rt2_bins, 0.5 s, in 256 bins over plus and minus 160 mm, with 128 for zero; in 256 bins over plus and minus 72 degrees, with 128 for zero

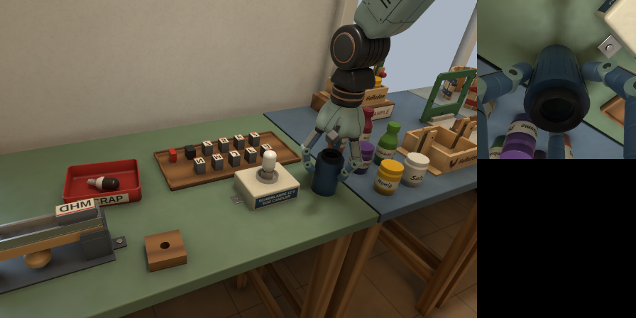R 450 162 59, 0 0 -100, 87 50 0, 57, tips 0 -36 147, 32 18 147, -33 19 147. Base. Camera -115 437 453, 83 -12 -55, -10 -99 6

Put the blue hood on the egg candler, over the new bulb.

0 128 128 125 128 128 128 194 128 153 118 100 111 112 156 112 113 128 128 128
